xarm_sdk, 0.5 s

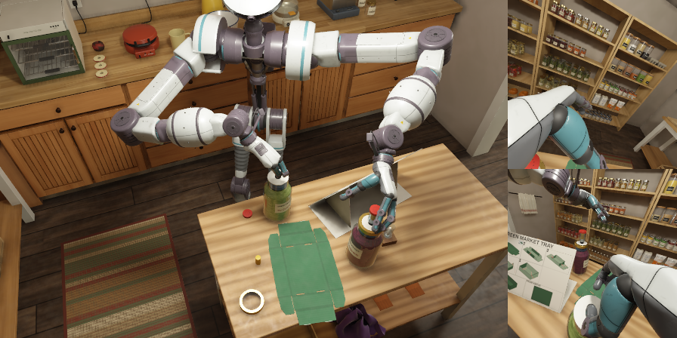R 469 164 273, -23 31 -92, 75 66 3, 21, tips 24 29 134, 25 88 137, 8 54 93. L 712 448 395, 56 -59 -58, -72 -69 1, 119, tips 21 14 152, 30 -130 154, 6 -130 154. Base. Camera 1492 271 1417, -66 -13 -74, -17 98 -2
right.set_servo_cartesian([469.0, 164.1, 273.4, 177.8, -22.6, 131.9])
right.set_gripper_position(152)
right.move_thumb(24.2, 29.2, 134.2)
right.move_index(25.1, 87.6, 136.7)
right.move_middle(8.1, 54.1, 93.1)
left.set_servo_cartesian([712.4, 447.6, 395.4, 179.2, -54.7, -45.8])
left.set_gripper_position(850)
left.move_thumb(21.4, 13.5, 151.9)
left.move_index(29.9, -129.6, 153.6)
left.move_middle(5.8, -130.1, 154.5)
base.move(0.0, 0.0, 0.0)

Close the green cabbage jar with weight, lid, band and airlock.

right.set_servo_cartesian([469.0, 164.1, 273.3, 177.8, -22.6, 132.0])
right.set_gripper_position(850)
right.move_thumb(21.5, -13.6, 152.2)
right.move_index(32.9, 128.5, 154.3)
right.move_middle(8.8, 128.1, 154.4)
left.set_servo_cartesian([712.6, 447.8, 395.2, 179.2, -54.7, -45.8])
left.move_thumb(21.3, 13.5, 151.9)
